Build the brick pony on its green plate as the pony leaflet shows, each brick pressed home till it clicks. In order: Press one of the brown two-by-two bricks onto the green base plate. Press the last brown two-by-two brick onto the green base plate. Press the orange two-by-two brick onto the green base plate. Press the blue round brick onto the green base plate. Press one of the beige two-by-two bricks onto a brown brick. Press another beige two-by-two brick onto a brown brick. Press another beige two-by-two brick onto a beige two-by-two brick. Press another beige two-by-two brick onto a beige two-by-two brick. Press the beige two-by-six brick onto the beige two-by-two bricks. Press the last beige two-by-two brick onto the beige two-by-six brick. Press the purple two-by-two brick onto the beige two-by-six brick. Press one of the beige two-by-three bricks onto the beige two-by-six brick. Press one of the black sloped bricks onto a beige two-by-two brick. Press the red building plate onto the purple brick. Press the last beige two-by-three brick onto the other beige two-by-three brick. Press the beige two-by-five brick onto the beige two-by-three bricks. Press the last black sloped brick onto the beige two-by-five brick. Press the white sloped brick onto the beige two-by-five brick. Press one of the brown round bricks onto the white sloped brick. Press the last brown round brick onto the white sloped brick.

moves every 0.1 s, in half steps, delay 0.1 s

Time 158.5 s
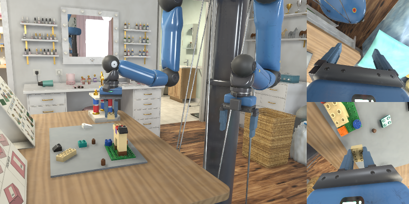C512 R460573516500600500402500480030e521533564 L575570461500600500576500435094e625526521

R539488412498478499500
R531494433501484498500
R519496456500488500500
R509500478498492499500
R504502491
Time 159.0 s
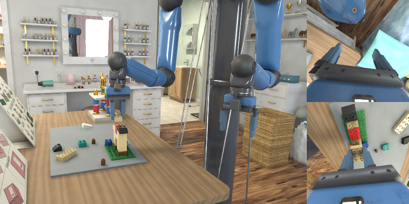C512 R467571500500600500406500466030e516533559 L575570460500600500576500435094e625526521

hold
hold
hold
hold
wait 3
R501512498500502500500
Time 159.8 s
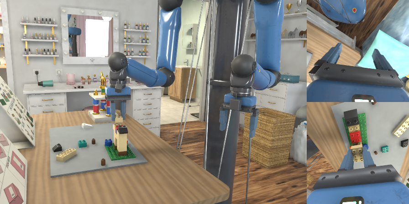C512 R467571500500600500406500466030e516533559 L575570461500600500576500435094e625526521

R502522494
R501518496
R501510498
R500506500
R500506500
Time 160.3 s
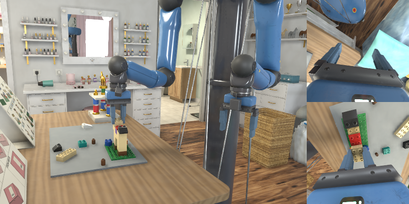C512 R467575499500600500406500466030e517533559 L575570461500600500576500435094e625526521

R500510500
R500514500
R500522500
R500528500
R500526500
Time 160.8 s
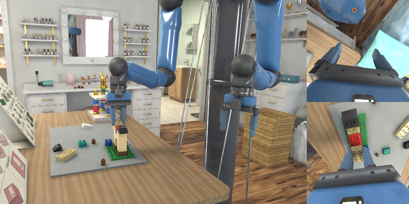C512 R467576499499600500406499467030e517533559 L576569461500600500576500435094e625526521

hold
hold
R500514500
R500504500501500498513
R500502500
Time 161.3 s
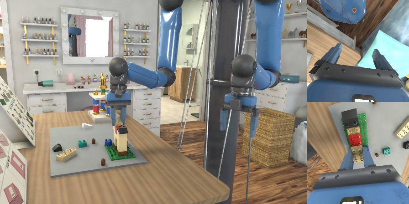C512 R467576499500600500406499467030e517533559 L576570461500600500576500435094e625526521

hold
hold
hold
R500498500
R498496499
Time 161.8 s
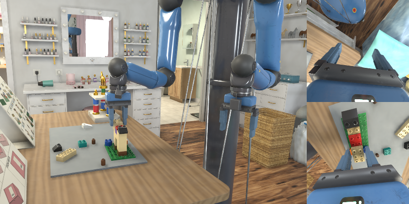C512 R467576499500600500406500466043e517533559 L575570460500600500576500435094e625526521

R500482500
R500466500
R500462500
R496466499500502500500
R479480488500510500500
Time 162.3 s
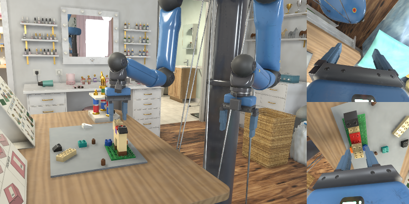C512 R467569499500600500406500467043e515533558 L575570461500600500576500435094e625526521

R457494477500518500500
R434508466500526500500
R417520455500534500500
R411530452500538500500
R411536452500538500500
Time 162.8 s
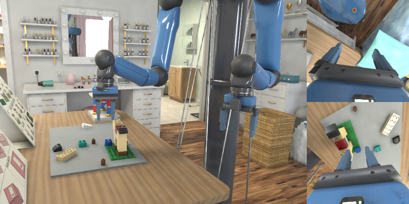C512 R451571490501600500401501490043e502529545 L575570461500600500576500435094e625526521

R411538452501538503500
R412540451501536503500
R417542455499534502500
R422542459497532501500
R441536469499526502500
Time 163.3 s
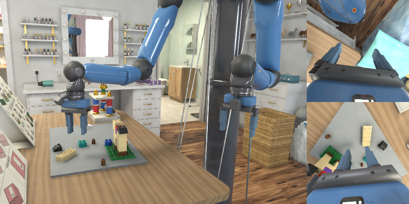C512 R427582478501600501403501524043e483518530 L575570460500600500576500435094e625526521

R461530478499516502500
R481520488499508502500
R495510496
hold
hold
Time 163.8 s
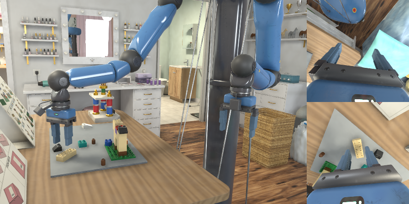C512 R419588473500600500406500535043e477513525 L575570461500600500576500435094e625526521

hold
hold
R500506500 L500504500
R500516500e500516500 L500516500e500516500
R500526500e502532501 L500528500e500530500
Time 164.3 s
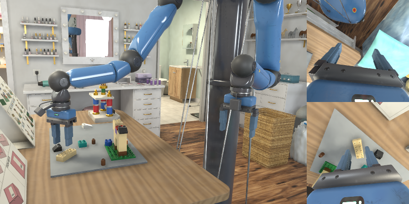C512 R419590473500600500406500535043e477514525 L575571460500600500576500435094e625527521

R500526500e501534503 L500526500e500532500
R498514499e500518500 L500514500e500518500
R500504500
hold
hold
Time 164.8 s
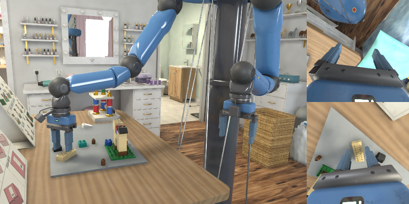C512 R419594473500600500406500535043e477519525 L575575460500600500576500435094e625531521

hold
hold
hold
hold
R500508500
R500516500
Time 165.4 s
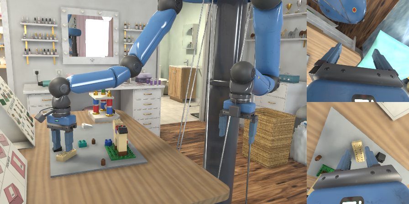C512 R419595473500600500406500535043e477518525 L575575460500600500576500435094e625531521

R500524500
R500530500
R500526500
R500516500
R500508500
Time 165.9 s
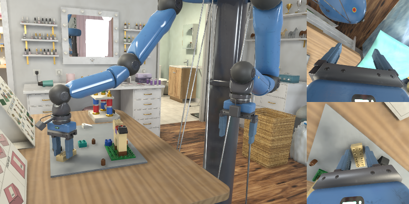C512 R419601473500600500406500535043e475516523 L575575460500600500576500435094e625531521

hold
hold
R500498500500500500460
R500500500500500500460
R500500500500500500460
hold
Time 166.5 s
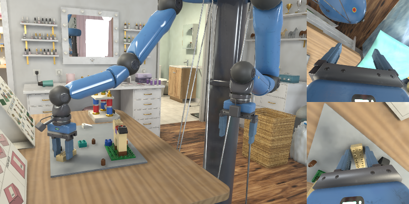C512 R419602473500600500406500535031e475516523 L575575460500600500576500435094e625531521

R500498500500500500466
hold
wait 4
R500496500e501494503 L500494500
R500482500e501482503 L500480500e500480500
R500464500e501468503 L500466500e500466500
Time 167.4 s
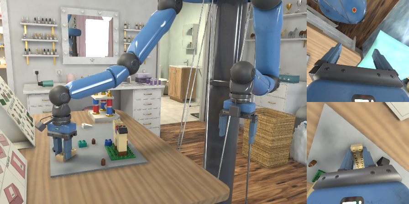C512 R419601473500600500406500535030e475514523 L575574460500600500576500435094e625530521

R502454501e503464503 L502456501e500460500
R502456501e503464503 L502456501e500460500
R502464501e500462500 L500464500e500462500
R500476500e496464499 L500478500e502468501
hold
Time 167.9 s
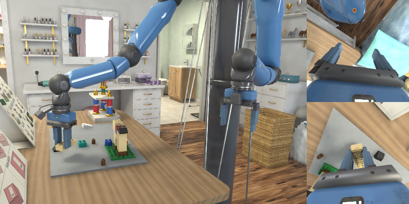C512 R419589473500600500406500535030e475504523 L575563461500600500576500435094e625519521

L500500500
hold
hold
hold
R510486506500496500500
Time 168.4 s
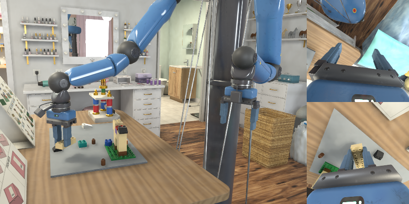C512 R419589473500600500406500535030e475504523 L575563460500600500576500435094e625519521

R523472513500490500500
R544464524500482500500
R563460535500474500500
R579456546500468500500
R589450552501462498500
